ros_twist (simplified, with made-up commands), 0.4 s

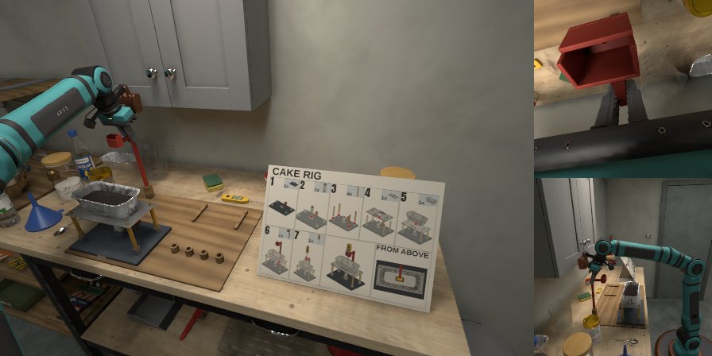R 751 31 262, 35 -6 -93, 18 98 0, 12. Base. Camera -114 -593 611, 86 14 -49, 14 -99 -5

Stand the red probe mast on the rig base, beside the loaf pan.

twist: {linear: {x: -0.078, y: -0.023, z: 0.092}, angular: {x: 0.00, y: 0.00, z: 0.00}}
gripper: {position: 0.000}
cmd_vel: {linear: {x: 0.000, y: 0.000}, angular: {z: 0.000}}
